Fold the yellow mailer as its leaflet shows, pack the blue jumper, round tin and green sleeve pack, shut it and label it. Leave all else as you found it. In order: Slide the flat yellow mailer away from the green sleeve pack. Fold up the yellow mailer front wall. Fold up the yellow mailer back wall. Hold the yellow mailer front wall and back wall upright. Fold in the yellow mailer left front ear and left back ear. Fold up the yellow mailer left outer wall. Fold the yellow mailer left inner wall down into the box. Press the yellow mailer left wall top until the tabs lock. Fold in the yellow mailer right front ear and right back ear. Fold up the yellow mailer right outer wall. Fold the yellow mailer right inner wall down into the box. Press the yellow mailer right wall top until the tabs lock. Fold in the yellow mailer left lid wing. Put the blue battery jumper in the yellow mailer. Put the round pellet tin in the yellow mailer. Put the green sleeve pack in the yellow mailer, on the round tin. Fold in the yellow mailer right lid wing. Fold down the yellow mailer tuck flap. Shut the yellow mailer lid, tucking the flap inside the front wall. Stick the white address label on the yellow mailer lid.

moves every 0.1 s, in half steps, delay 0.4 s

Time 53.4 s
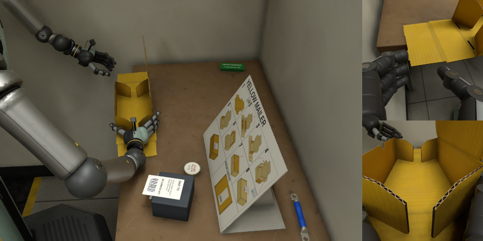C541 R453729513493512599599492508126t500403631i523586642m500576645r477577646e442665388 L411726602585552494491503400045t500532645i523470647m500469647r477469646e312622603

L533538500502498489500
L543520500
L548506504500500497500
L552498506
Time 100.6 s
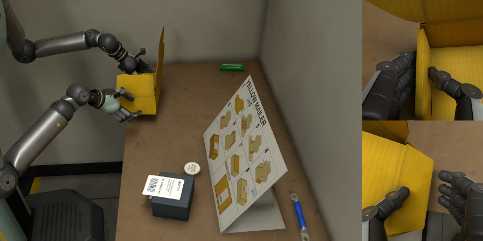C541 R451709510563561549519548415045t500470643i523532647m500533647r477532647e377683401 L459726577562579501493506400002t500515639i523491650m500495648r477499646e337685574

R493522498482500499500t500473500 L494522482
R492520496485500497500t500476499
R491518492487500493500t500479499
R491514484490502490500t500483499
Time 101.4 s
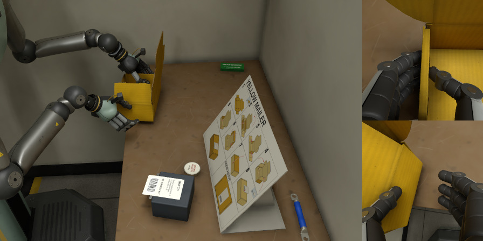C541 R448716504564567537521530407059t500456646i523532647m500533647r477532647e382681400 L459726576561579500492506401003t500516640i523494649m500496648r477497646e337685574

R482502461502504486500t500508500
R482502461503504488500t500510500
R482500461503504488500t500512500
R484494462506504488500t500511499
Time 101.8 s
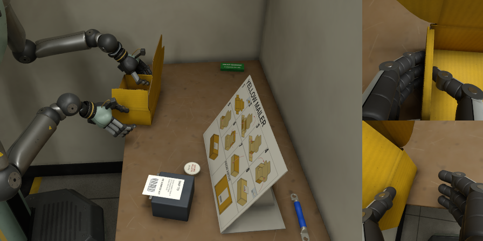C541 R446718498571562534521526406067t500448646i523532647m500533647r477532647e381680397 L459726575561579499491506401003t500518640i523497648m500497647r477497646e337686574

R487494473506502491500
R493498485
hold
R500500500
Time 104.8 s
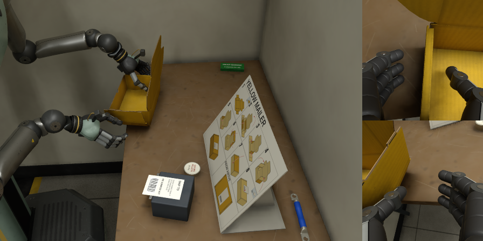C541 R441717486580550533521528406050t500465645i523532647m500533647r477532647e374676388 L458725574560580498490505401066t500546645i523463647m500462647r477463646e338686573

L498476451506500505500t500497500
L498484441509502506500
L498492438509502506500e514500499
L498500444509502506500e512496519
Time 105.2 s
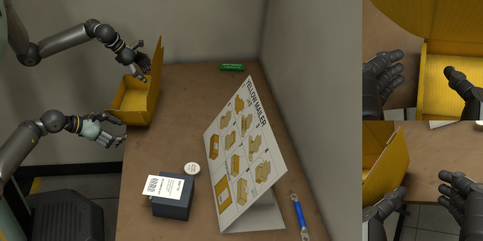C541 R441717486580550533521528406050t500465645i523532647m500533647r477532647e374676388 L458713571560580499490507401062t500543645i523463647m500462647r477463646e343687568

L497512460e505490536
L497526472502502503500e501484554
L498540484e498478567
L498546491e495476566
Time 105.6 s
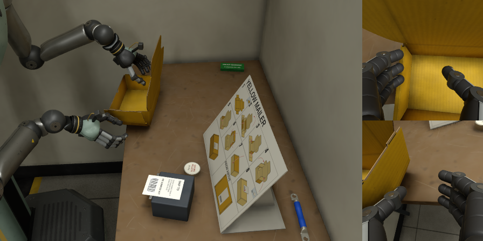C541 R441717486580550533521528406050t500465645i523532647m500533647r477532647e374677388 L458710559556582504489512401060t500540645i523463647m500462647r477463646e347687565

L498550497e497478558
L496548498e500480546
L498548497e502482536
L498538497e503486523
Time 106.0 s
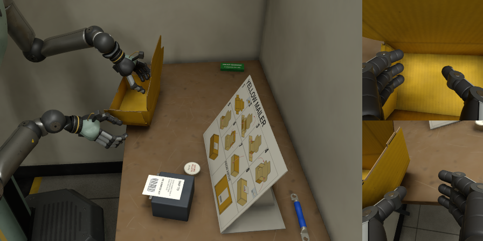C541 R441717486580550533521528406050t500465645i523532647m500533647r477532647e374676388 L458715553554584506488515402060t500540645i523463647m500462647r477463646e347684576

Le502494509
L497502500
hold
hold
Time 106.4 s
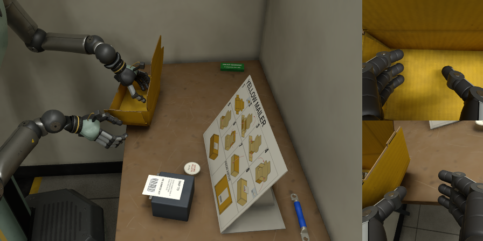C541 R441717486580550533521528406050t500465645i523532647m500533647r477532647e374677388 L457727553554584507488516402060t500540645i523463647m500462647r477463646e347679587

hold
hold
L498498501
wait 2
L497498500
hold
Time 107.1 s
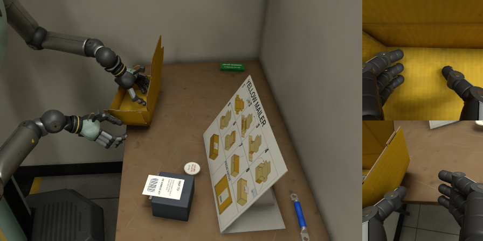C541 R441717486580550533521528406050t500465645i523532647m500533647r477532647e374677388 L457729553555583506488516402060t500540645i523463647m500462647r477463646e347679588

L497500500
L498506501
L500510500
L499510498
L499512498
L497514500498500501500
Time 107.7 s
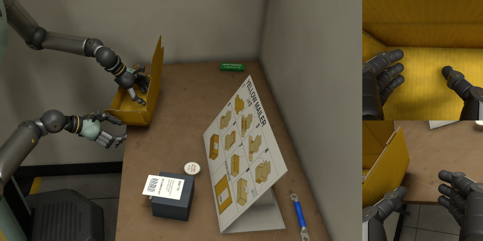C541 R441717486580550533521528406050t500465645i523532647m500533647r477532647e374677388 L457729553555583506488516402060t500540645i523463647m500462647r477463646e347679588

L497518500
L497520500
L497520502
Lr500502502
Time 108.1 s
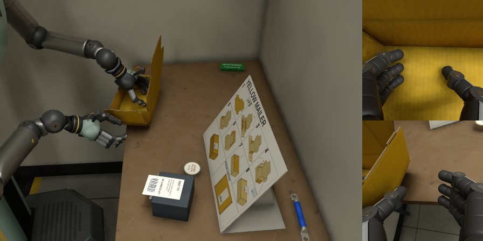C541 R441717486580550533521528406050t500465645i523532647m500533647r477532647e374677388 L457731553555583507488516402060t500540645i523463647m500462647r477462646e347678589

hold
Lr500503502
hold
L501500502500500500500t500499501i500502500m500502500
L500498503498500501500t500495501i500505500m500505500r500505501
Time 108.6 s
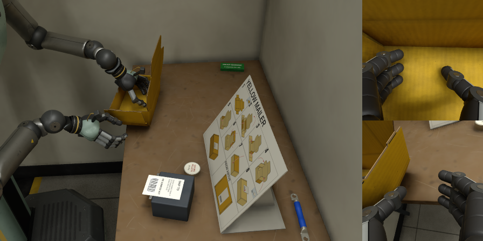C541 R441717486580550533521528406050t500465645i523532647m500533647r477532647e374676388 L457731553555583506488516402059t500539645i523463647m500462647r477461646e347678589

L498496504t500495500r500505500
L496496505i500504500m500504500r500505500
L499498508t500486497i500507499m500507499r500508499
L500498510t500474492i500514497m500514497r500514497
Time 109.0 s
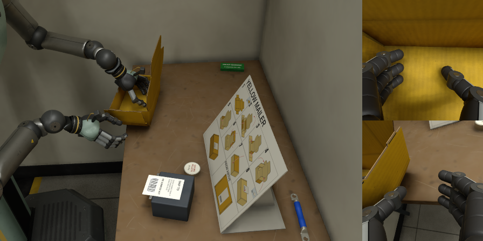C541 R441717486580550533521528406050t500465645i523532647m500533647r477532647e374677388 L457731553554584507488517402059t500539645i523463647m500463647r477462647e347678589

L500500510t500501500i500499500m500499500r500501500
L502502506t500509502i500495501m500496501
L500506503r500493501
Lr500493501
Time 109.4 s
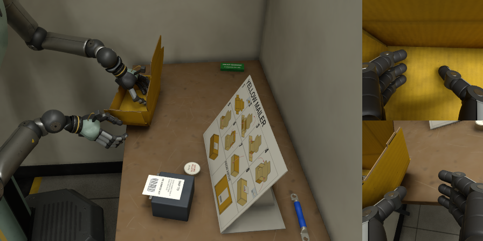C541 R441717486580550533521528406050t500465645i523532647m500533647r477532647e374677388 L458730554554584506488515402046t500532645i523469647m500468647r477468647e346679588

Lr500492502
Lm500499500r500492502
Lr500491502
Lr500491502
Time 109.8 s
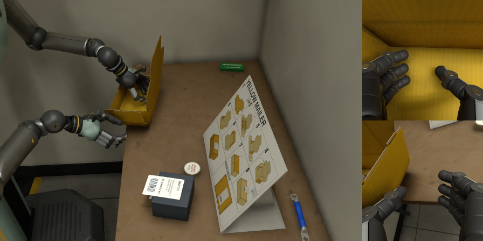C541 R441717486580550533521528406050t500465645i523532647m500533647r477532647e374677388 L458731555554584506488515402043t500530644i523469646m500470647r477473645e346679588

L498510501r500490502
L498516501
L498520501r500491503
L498522504r500491503
L499524506
hold
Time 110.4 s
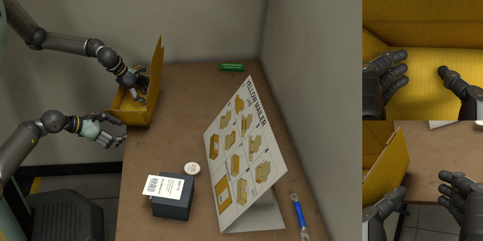C541 R441717486580550533521528406050t500465645i523532647m500533647r477532647e374677388 L458731555555584507488516402047t500533645i523468647m500468647r477470645e346679588

Lr500492504
Lr500491504
hold
hold
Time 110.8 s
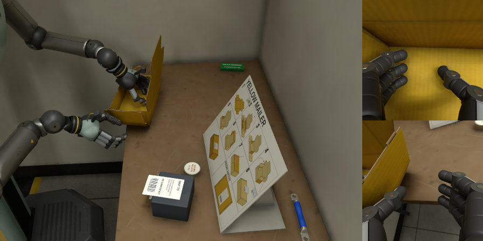C541 R441717486580550533521528406050t500465645i523532647m500533647r477532647e374676388 L458731555555583508488517402047t500533645i523468647m500468647r477469645e347678589

R494484502504500505500
R491470504507498510500 Lr500490505
R495470516510496510500
R502478529513496510500
R508484537513498510500 L499526506
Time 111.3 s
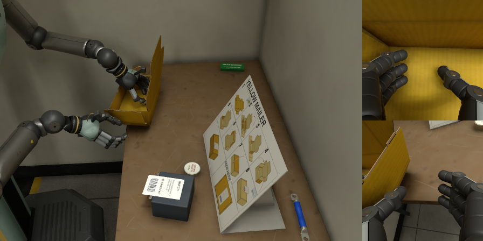C541 R441717486580550533521528406050t500465645i523532647m500533647r477532647e374677388 L458731555555583508488517402047t500533645i523468647m500468647r477469645e347678589

R513488540513496510500
R517490542511496512500 Lr500490503
R519492541510496513500e536494505
R519494541510494513500
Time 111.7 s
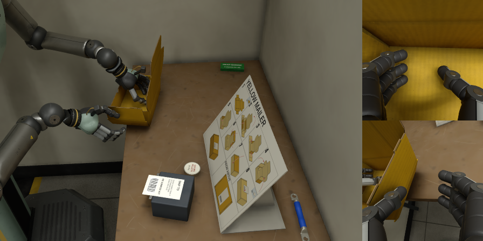C541 R440711489575553539521538410050t500465645i523532647m500533647r477532647e375675386 L458731555555583508488517402047t500533645i523468647m500468647r477469647e347678589

R520496540507492512500 Lr500490503
R519498538504494512500
R518500537503494510500
R518504537502494509500e510508520 Lr500490503
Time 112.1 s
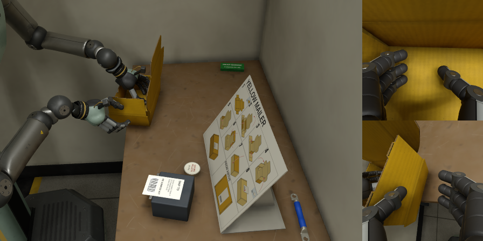C541 R443709498570555546519547414049t500466645i523532647m500533647r477532647e381675388 L458731554555583508488517402047t500533645i523468647m500468647r477468647e347678589

R518508534502496509500e493518528
R515512533499496508500e483524533
R515514529498496507500e484522535
R509510518e489514521
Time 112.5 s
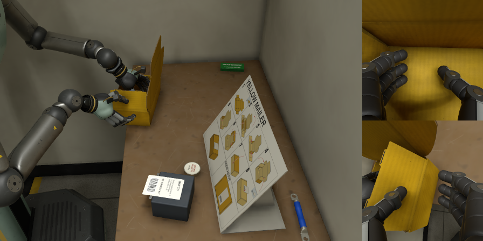C541 R447709506563559551519552417049t500466645i523532647m500533647r477532647e387674390 L458731554555583508488518402047t500533645i523468647m500468647r477468647e347678589

hold
Rt500499501
R502502503
R504504505
